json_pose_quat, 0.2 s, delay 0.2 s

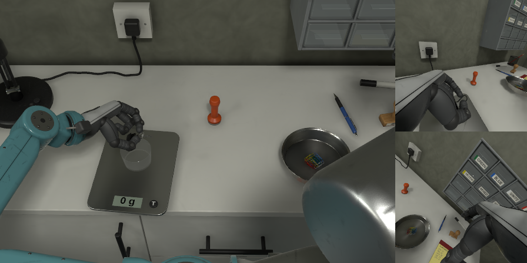R 480 -120 301, 0 0 -100, 100 0 0, 96, tips 15 -12 123, 21 106 124, 4 106 125. L 505 353 104, -10 -72 -69, -99 14 0, 3, tips 18 -33 107, 18 -58 108, 6 -44 65. Camera -60 216 820, 63 2 -78, 2 -100 -1
{"right": {"position": [0.480, -0.120, 0.301], "rotation": [0.000, -0.707, -0.707, 0.000], "gripper": 0.096, "thumb": [0.015, -0.012, 0.123], "index": [0.021, 0.106, 0.124], "middle": [0.004, 0.106, 0.125]}, "left": {"position": [0.505, 0.353, 0.104], "rotation": [0.298, 0.600, -0.695, 0.260], "gripper": 0.003, "thumb": [0.018, -0.033, 0.107], "index": [0.018, -0.058, 0.108], "middle": [0.006, -0.044, 0.065]}}

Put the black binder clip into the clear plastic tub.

{"right": {"position": [0.480, -0.121, 0.301]}, "left": {"position": [0.505, 0.352, 0.093], "gripper": 0.000, "thumb": [0.018, -0.035, 0.105], "index": [0.019, -0.055, 0.106], "middle": [0.006, -0.045, 0.065]}}
